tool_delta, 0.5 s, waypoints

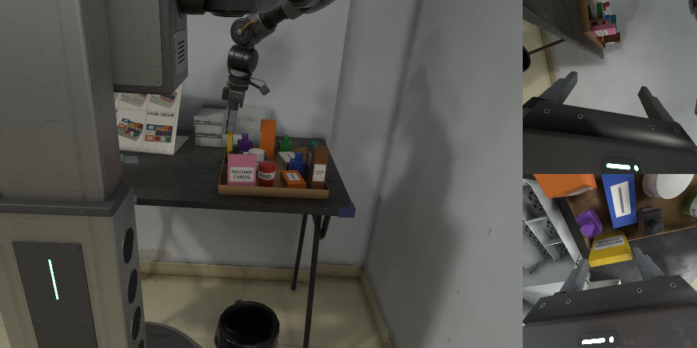R -75 354 1177, -14 99 0, 2 0 -100, 78. L -264 368 748, 94 9 33, 19 -94 -29, 110. Base. Camera 1193, 2 41 91, 100 -6 0

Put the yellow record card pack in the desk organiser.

R498500487500500500495 L500500500499500500500 B500500500
